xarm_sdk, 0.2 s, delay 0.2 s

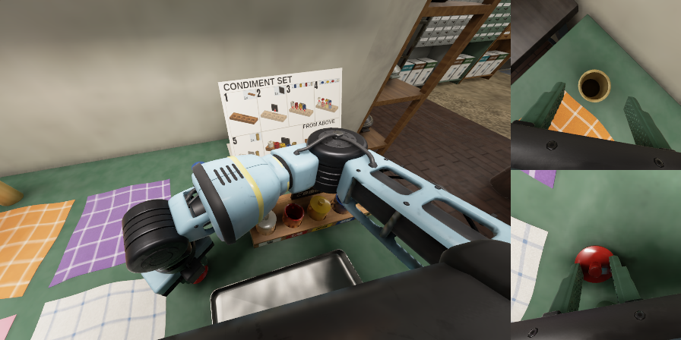R 323 99 25, 1 1 -100, 63 -77 0, 34. L 630 656 150, 38 28 -88, 59 -81 0, 75. Base. Head -12 48. Camera 206 -16 463, 65 -14 -74, -21 -98 0
right.set_servo_cartesian([323.0, 98.9, 25.4, -179.8, -0.6, 39.3])
right.set_gripper_position(266)
left.set_servo_cartesian([630.4, 655.8, 150.3, -179.8, -27.8, 35.9])
left.set_gripper_position(583)
base.move(0.0, 0.0, 0.0)
head.move(-12.0, 48.1)

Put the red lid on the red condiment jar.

right.set_gripper_position(220)
left.set_servo_cartesian([630.3, 655.8, 150.3, -179.8, -27.8, 35.9])
base.move(-0.1, 0.2, 0.0)
